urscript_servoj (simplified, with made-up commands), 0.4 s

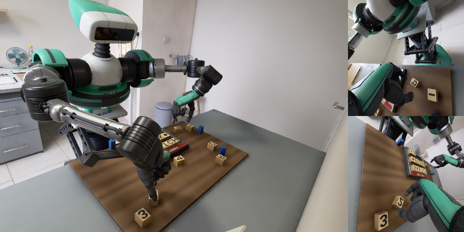R joints 105 20 -86 34 122 -102 -126, 637 -159 53, 22 15 -96, -76 65 -7, 23, tips 15 20 124, 15 73 126, 6 43 74, -10 40 66, -22 39 59. L joints 110 56 -89 102 129 -93 -89, 434 171 80, 9 0 -100, 74 67 6, 23, tips 15 -21 124, 15 -73 125, 7 -44 74, -10 -40 66, -21 -39 59. Torso joints 169. Base. Camera 910 -423 429, -60 68 -41, 71 69 10
right: servoj([1.8297, 0.3518, -1.5043, 0.5920, 2.1379, -1.7803, -2.1991])
right: rq_move(194)
right: set_thumb([0.015, 0.020, 0.124])
right: set_index([0.015, 0.073, 0.126])
right: set_middle([0.006, 0.043, 0.074])
right: set_ring([-0.010, 0.040, 0.066])
right: set_little([-0.022, 0.039, 0.059])
left: servoj([1.9207, 0.9767, -1.5462, 1.7875, 2.2521, -1.6278, -1.5603])
left: rq_move(195)
left: set_thumb([0.015, -0.021, 0.124])
left: set_index([0.015, -0.073, 0.125])
left: set_middle([0.007, -0.044, 0.074])
left: set_ring([-0.010, -0.040, 0.066])
left: set_little([-0.021, -0.039, 0.059])
set_torso([0.169])
set_base([0.000, 0.000, 0.0000])

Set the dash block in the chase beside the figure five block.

right: servoj([1.8294, 0.3529, -1.5041, 0.5943, 2.1382, -1.7801, -2.1985])
right: set_little([-0.021, 0.039, 0.059])
left: servoj([1.8947, 0.8991, -1.5663, 1.6848, 2.1408, -1.9386, -2.0528])
left: set_index([0.015, -0.072, 0.125])
left: set_middle([0.006, -0.044, 0.074])
